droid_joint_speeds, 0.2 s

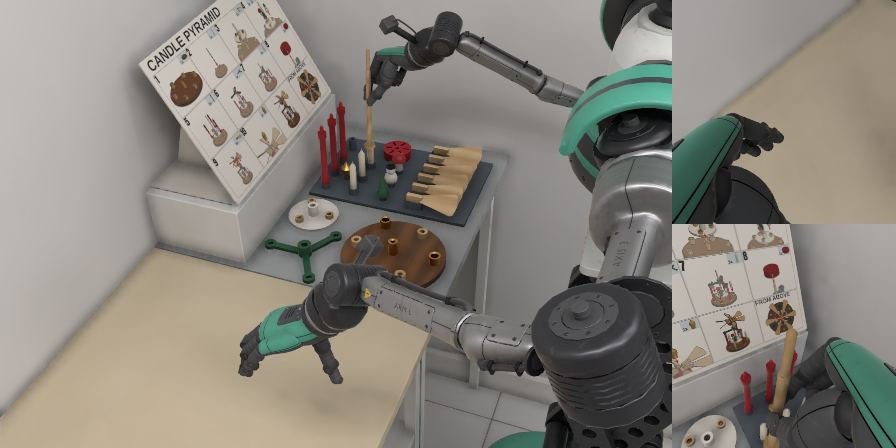R joints 7 24 -2 115 4 -78 73, 521 -303 265, 41 30 -86, 60 -80 1, 0, tips 16 36 124, 17 56 125, 6 46 62, -10 42 56, -22 42 51. L joints 63 92 -86 122 49 -41 50, 406 358 226, -1 0 -100, -100 0 1, 96, tips 15 12 123, 21 -106 124, 4 -106 125, -13 -107 122, -28 -104 102. Torso joints 443. Base. Camera 45 1028 1075, 31 -72 -62, -93 -35 -6

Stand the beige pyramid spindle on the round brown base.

[-0.38, -0.20, -0.47, 0.57, -0.57, -0.23, 0.43, 1.00, 0.000, 0.000, 0.000, 0.000, 0.000, 0.000, 0.000, 0.000, 0.000, 0.000, 0.000, 0.000, 0.000, 0.000, 0.000, 0.00, 0.00, 0.00, 0.01, 0.01, -0.01, 0.00, 0.00, 0.000, 0.000, 0.000, 0.000, 0.000, 0.000, 0.000, 0.000, 0.000, 0.000, 0.000, 0.000, 0.000, 0.000, 0.000, -0.003, 0.000, 0.000, 0.00]
